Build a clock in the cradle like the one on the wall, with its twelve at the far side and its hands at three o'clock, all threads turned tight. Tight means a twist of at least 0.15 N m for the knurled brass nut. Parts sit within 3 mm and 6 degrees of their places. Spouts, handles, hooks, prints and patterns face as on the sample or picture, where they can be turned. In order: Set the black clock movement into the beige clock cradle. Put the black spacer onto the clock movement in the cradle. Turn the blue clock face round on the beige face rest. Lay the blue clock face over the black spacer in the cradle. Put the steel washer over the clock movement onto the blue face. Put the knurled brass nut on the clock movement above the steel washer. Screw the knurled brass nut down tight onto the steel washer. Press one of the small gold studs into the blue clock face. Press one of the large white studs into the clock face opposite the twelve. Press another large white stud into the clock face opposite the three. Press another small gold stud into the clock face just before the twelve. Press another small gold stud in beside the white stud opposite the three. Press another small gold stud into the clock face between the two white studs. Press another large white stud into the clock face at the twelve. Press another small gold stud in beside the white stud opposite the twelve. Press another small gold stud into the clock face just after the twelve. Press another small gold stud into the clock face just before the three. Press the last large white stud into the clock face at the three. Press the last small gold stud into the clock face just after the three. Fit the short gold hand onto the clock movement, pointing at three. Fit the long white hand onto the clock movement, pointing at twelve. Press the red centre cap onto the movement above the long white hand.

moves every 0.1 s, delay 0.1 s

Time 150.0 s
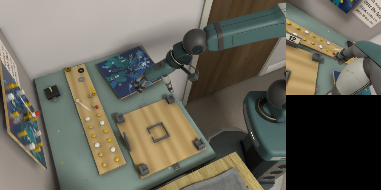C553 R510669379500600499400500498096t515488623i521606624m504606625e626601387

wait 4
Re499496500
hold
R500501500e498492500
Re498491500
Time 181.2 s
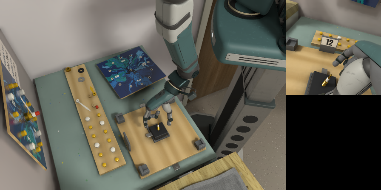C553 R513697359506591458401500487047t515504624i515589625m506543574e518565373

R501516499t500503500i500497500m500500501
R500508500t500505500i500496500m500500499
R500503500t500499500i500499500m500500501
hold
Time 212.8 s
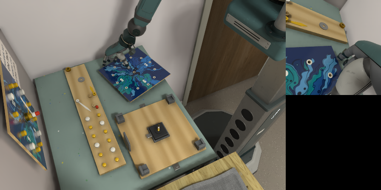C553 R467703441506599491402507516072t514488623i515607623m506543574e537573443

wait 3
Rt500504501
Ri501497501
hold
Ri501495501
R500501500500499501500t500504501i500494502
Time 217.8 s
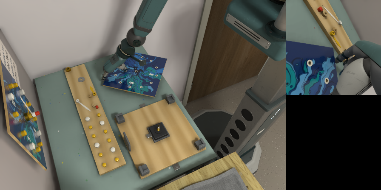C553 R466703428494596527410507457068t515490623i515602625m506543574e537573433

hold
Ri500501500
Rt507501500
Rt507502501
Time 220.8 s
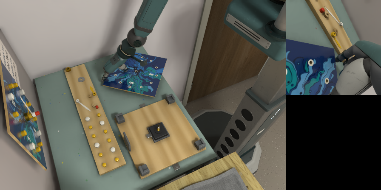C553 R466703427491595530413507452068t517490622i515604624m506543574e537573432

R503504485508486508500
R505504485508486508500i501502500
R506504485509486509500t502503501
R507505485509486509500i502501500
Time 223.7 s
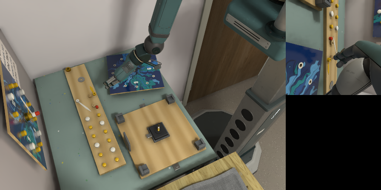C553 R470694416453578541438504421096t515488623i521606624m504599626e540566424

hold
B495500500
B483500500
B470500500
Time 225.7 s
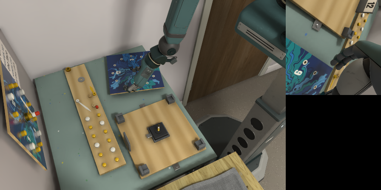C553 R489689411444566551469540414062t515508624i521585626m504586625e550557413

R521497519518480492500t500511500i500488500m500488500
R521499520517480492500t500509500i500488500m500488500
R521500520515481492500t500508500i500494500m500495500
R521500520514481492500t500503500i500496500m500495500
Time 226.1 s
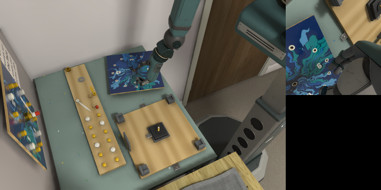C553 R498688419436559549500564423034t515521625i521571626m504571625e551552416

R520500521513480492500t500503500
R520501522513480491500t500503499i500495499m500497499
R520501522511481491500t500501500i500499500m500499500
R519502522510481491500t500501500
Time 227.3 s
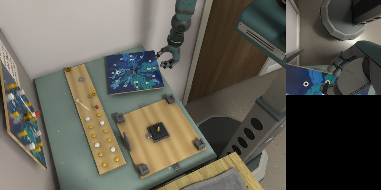C553 R520696444431570518567571478027t515526624i521568626m504568625e551551435

R500518508
R499511504500501500500
R500504502
hold
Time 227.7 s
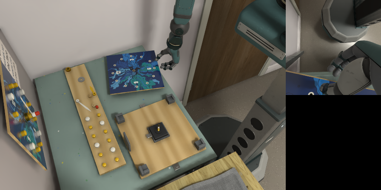C553 R520702447432571518567571479027t515526624i521568626m504568625e549557438

hold
R494503499500500501500
R489506499500499503500
R486505499501499505500
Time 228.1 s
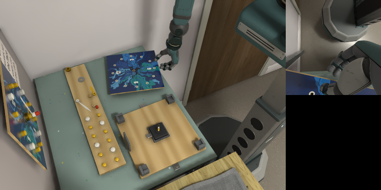C553 R518703447431570518567572479027t515526624i521568626m504568625e549558438

R486502500501499506500
R486501500501500506500
R486501500501500507500i500499500m500499500
R491499500501500510500t500506499i500495499m500498499
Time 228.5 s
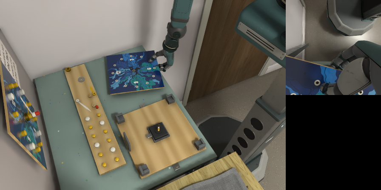C553 R512704447425563518560577480026t515526624i521568626m504567625e547561437

R497497500502500514500t501512497i500491498m500497499
R501496499502499517500t501517495i499488496m500495498
R504496499503499518500t501516495i499489497m500495499
R505497499502500518500t501511496i500492497m500495498
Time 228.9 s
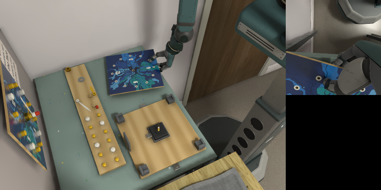C553 R510702446413546519543589483006t516539621i521558623m504563624e547564437

R504497499502500518500t501508498i500493498m500496499
R503497499502500518500i500492497m500496499
R503497500502500517500t501508497
R502498500502500511500t501510496i500491497m500496499
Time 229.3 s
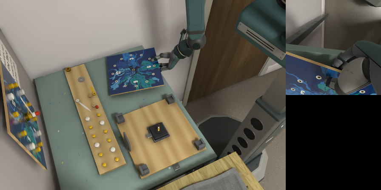C553 R511700446404521520518597485003t516541621i521557623m504560623e545572437

Rm500496499
Rt502511496i499492498
Rt502512496i499492498m500495499
hold
R500499500500500501500t502513495i500491497
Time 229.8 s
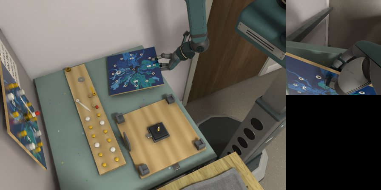C553 R511700446403514520512598486002t516540622i521556624m504559624e544576437

R500497500501500506500
R501494500502500512500t502514494i499490496m500494498
R501493500502500515500
R501492500502500516500
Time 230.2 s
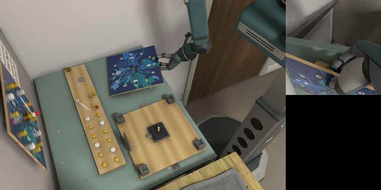C553 R511698446402503520500599488002t515540622i521555624m504559624e544579437

R500489499502500515500
R500485497501500513500t504517493i500493498
R501479495501499512500
R501475494501499511500
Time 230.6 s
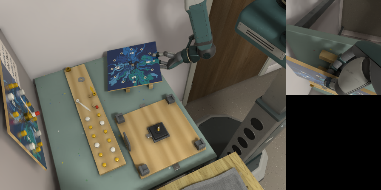C553 R511692446403483520481598490004t514538623i521554624m504560625e543586437

R500476494501499510500
R500481495501499509500
R500489497
hold
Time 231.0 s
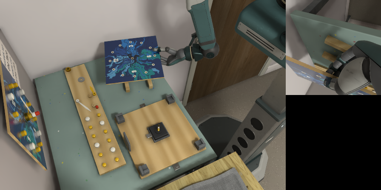C553 R512682444406471518469595491003t515538623i521554624m504559625e543584436

hold
hold
Rt505518493 B496500500
R501499500500500502500 B485500498
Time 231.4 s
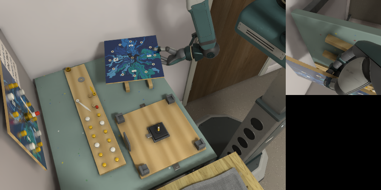C553 R512682443406471518469595491004t515538623i521554624m504560625e543584435

B470500497
B457500495
B447500494
B443500493
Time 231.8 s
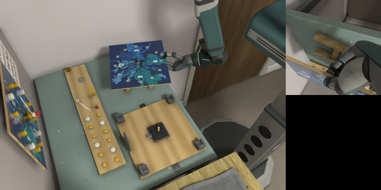C553 R520682433407470518468594491004t515538623i521554624m504559625e550585427

B445500494
B452500494
R499500500 B464500495
B478500497
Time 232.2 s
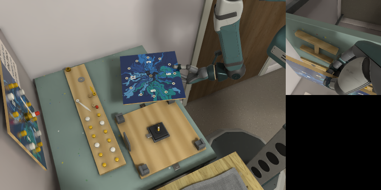C553 R533681415407469520467594492004t515538623i521554624m504559625e562585408

hold
Rt505519492i499494497
hold
hold
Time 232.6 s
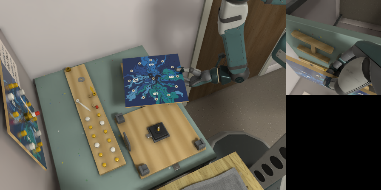C553 R534682413407470520468594492004t515538623i521554624m504560625e565585404

hold
R500492491500498499500 B500500500
R500486482499495496500
R500485474499493494500
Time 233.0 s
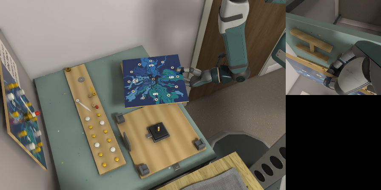C553 R534680411406472518470595491004t515539623i520555624m504560625e565583403

R499488468499492494500
R499491465499491494500
R499493464500491493500
R499496464500491493500
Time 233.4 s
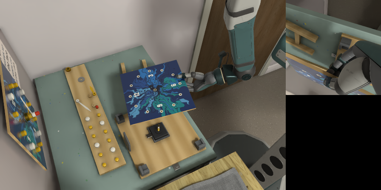C553 R534676397402482507481598488003t515539623i520555624m504560625e566572394

R499498464500491493500
R499502464500491493500
R499505465500491493500
R499508470501493494500
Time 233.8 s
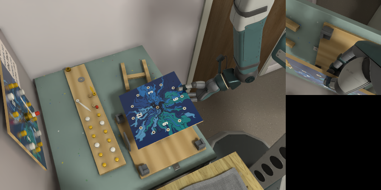C553 R534676381400494494495599487004t515539623i520555624m504560625e568564383

R499510478501495496500
R500507488500497498500
hold
hold
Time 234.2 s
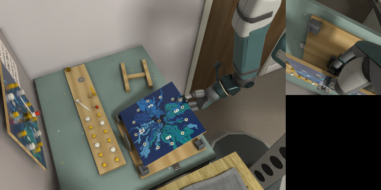C553 R533680374401500487501599489004t515539623i520555624m504560625e570564377

hold
Rt506519492i500494498
R500500499499500500500
R499502498500500498500
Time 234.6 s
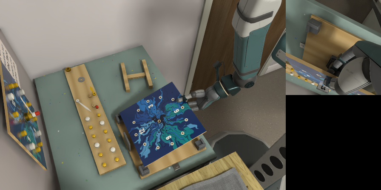C553 R533680374401500487501599488003t515539623i521555624m504560625e570564376

R499504497500499497500
R498504498500500497500
R497503500500500498500
R498501500500500499500
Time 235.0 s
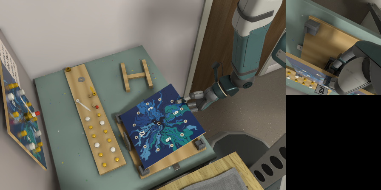C553 R532682373401505487506599489003t516539623i521555624m504560625e570563376

hold
hold
hold
hold
R501499499500500498500t505514494i500496499m501494498
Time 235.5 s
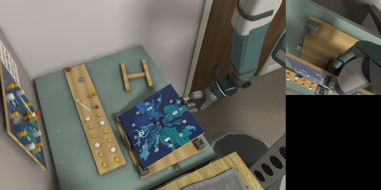C553 R532682373401506487507599490003t516539623i521555624m504560625e570562376

R502498499500500496500t505511496i500498500m501495499
R502498499500500496500t504509497m500496499
R501499499500500496500t503507497i500499499
R501502500500500497500t502506498i500498499
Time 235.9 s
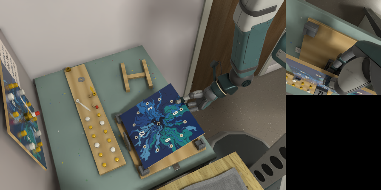C553 R533682373401511487512599491004t516539623i521556625m504560626e571559376

R501505500500500497500t502505498m500496498
R502508500500500497500i500499500
R502509500500500497500t502505499m500497499
R502512500500500499500t501504499
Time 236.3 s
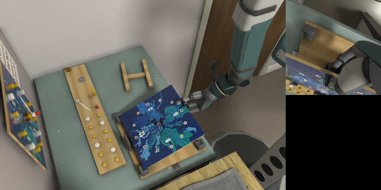C553 R533685373402516488517598491004t516539623i521556624m504560625e571559376

R502515501500500501500
R502516501500500503500t501503499
R501516500499500503500
R502515500499500503500
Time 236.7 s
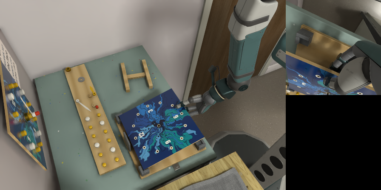C553 R534691374402514488515598491004t516539623i521557625m504560625e569566376

R502514500499500503500
R501508500
hold
hold
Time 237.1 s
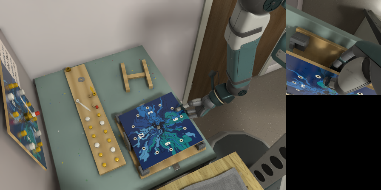C553 R534696374401511488512599490004t516539623i521557625m504560625e568574376

R500503499502499493500t501505498i499497499m500496498
R499505499503499486500t501507498i499495499
R499505499503500483500
R500505499503500483500i500495498
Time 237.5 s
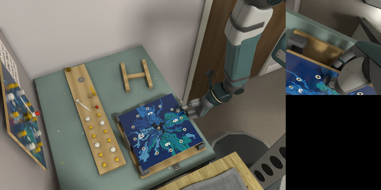C553 R534698374404524488525597494003t517541622i521557625m504559625e568570376

R499505498503500483500m501496498
R499505499503500484500i500494498
R499503501503500487500t501505498
R498502502502500491500
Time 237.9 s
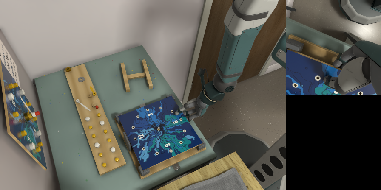C553 R534701373412546490547588498003t517541622i521558625m505559625e570563376

R498501501501500493500
R500500499501500492500t500504499i499495498m500497499
R500499500502501491500t500502500i500498500m500499500
R501499502502501489500t500499500i500501500m500501500
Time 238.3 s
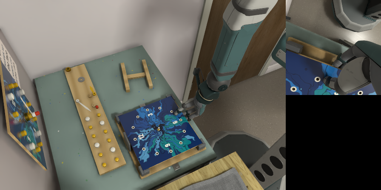C553 R534702374418556491557582500004t516540623i521559626m505559625e571561377

R501500503503501487500t501498500i500502500m500504500
R501500502503500487500t501496500i500503499m500505500
R500500501502500491500t501493501i500504499m500506500
R500500501t500492501i500504499m500503500
